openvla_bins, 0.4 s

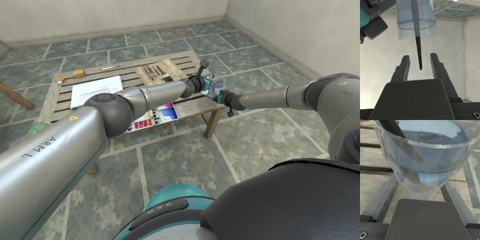R 195 -150 741, -26 -34 90, 95 -25 18, 70. L 158 -206 597, 62 -42 66, -76 -54 37, 36. Camera 567, 0 -57 -82

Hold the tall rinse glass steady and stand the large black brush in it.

128 128 128 128 129 129 255 122 131 120 128 128 128 171
